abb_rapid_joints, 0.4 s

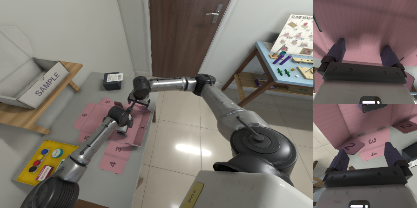R joints 54 49 -59 113 63 -89 -61, 507 -231 98, 20 10 -97, 87 44 23, 94. L joints 67 2 -89 80 68 -86 105, 483 -94 15, 0 0 -100, 45 -89 0, 94. Torso joints 306. Base. Camera 205 -52 641, 34 -39 -85, -75 -66 0
T_ROB_R: MoveAbsJ [53.8,48.6,-59.3,112.6,62.8,-88.9,-61.3], vmax, fine, tool0;
T_ROB_R: g_MoveTo 94.0;
T_ROB_L: MoveAbsJ [67.4,2.1,-88.9,79.8,67.6,-86.4,104.7], vmax, fine, tool0;
T_ROB_L: g_MoveTo 93.5;
Set_torso [306.3];
Set_base [0.0,0.0,0.0];

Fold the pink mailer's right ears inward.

T_ROB_R: MoveAbsJ [55.2,43.6,-59.9,105.8,60.3,-86.6,-63.5], vmax, fine, tool0;
T_ROB_R: g_MoveTo 93.6;
T_ROB_L: MoveAbsJ [66.6,2.2,-89.6,79.7,66.9,-85.6,104.6], vmax, fine, tool0;
T_ROB_L: g_MoveTo 94.0;
Set_torso [305.0];
Set_base [-0.1,-0.1,0.0];
